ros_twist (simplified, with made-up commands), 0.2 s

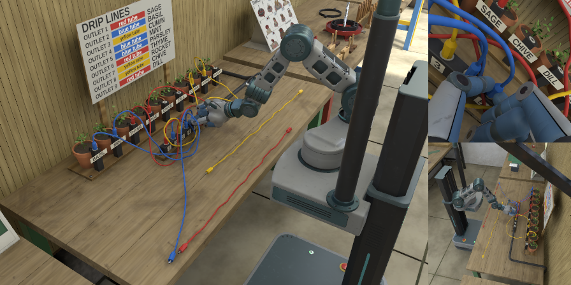R 594 -45 64, 88 11 -46, 9 -99 -7, 4, tips 0 -23 159, -17 0 123, 0 0 148, 23 0 94. Base. Camera -217 1057 916, 45 -68 -58, -84 -54 -1

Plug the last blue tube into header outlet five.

twist: {linear: {x: 0.000, y: 0.000, z: 0.003}, angular: {x: 0.00, y: 0.00, z: 0.00}}
gripper: {position: 0.000}
thumb: {thumb_x: 0.000, thumb_y: 0.000, thumb_z: 0.000}
index: {index_x: 0.000, index_y: 0.000, index_z: 0.000}
middle: {middle_x: 0.000, middle_y: 0.000, middle_z: 0.000}
ring: {ring_x: 0.000, ring_y: 0.000, ring_z: 0.000}
cmd_vel: {linear: {x: 0.000, y: 0.000}, angular: {z: 0.00}}
